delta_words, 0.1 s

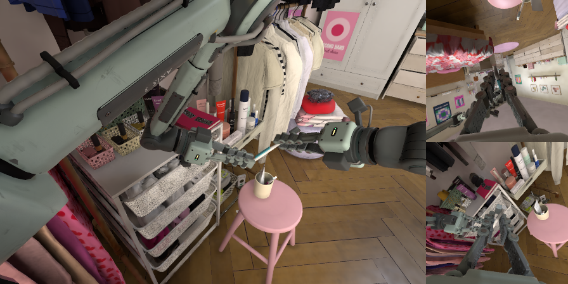R 174 308 394, -52 50 69, 70 71 2, 12. L 88 370 399, 93 36 3, -3 0 100, 12. Head 26 38. Camera 1152, 0 62 79, 100 0 0

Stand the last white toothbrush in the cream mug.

R right 0 tipaway 0 close 6 L left 1 tipaway 0 open 11 E500500
